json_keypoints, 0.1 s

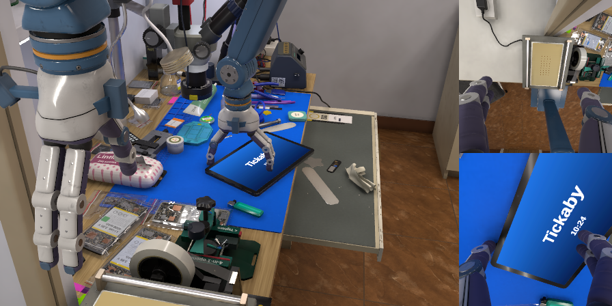R 528 -396 780, -4 -1 -100, -100 -3 4, 126, tips 0 -72 145, 12 71 143, -12 71 143. L 544 227 1115, 0 0 -100, 0 -100 0, 126, tips 0 75 145, 12 -74 147, -12 -74 147. Camera 329 581 1413, 19 -83 -52, -97 -22 0
{"right": {"points": [532.8, -395.0, 899.9, 601.0, -393.2, 777.1, 455.3, -398.2, 782.8], "thumb": [0.0, -71.8, 145.2], "index": [11.5, 71.1, 143.3], "middle": [-11.5, 71.3, 143.2]}, "left": {"points": [543.5, 226.8, 1235.1, 543.6, 153.5, 1115.3, 543.6, 299.6, 1115.0], "thumb": [0.0, 75.1, 145.4], "index": [11.5, -74.1, 146.5], "middle": [-11.5, -74.1, 146.5]}}

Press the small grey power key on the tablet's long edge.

{"right": {"points": [527.7, -395.2, 897.5, 600.2, -393.0, 777.6, 455.6, -397.0, 777.4], "thumb": [0.0, -72.8, 145.8], "index": [11.5, 71.2, 146.9], "middle": [-11.5, 71.3, 146.8]}, "left": {"points": [546.3, 224.8, 1234.1, 546.0, 151.8, 1114.1, 546.1, 297.9, 1114.1]}}
